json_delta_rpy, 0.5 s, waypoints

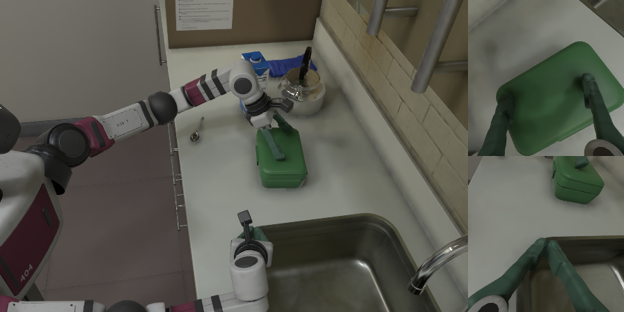R 530 191 33, -6 85 -53, 100 7 0, 0. L 561 470 82, 57 -4 -82, -7 -100 0, 100. Camera 574 -418 875, -12 71 -70, 98 19 3

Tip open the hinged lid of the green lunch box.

{"right": {"position": {"x": 0.8, "y": 0.7, "z": -0.5}}, "left": {"position": {"x": -56.8, "y": -87.5, "z": -5.2}, "rotation": {"roll": -0.1, "pitch": -1.0, "yaw": 11.6}}}
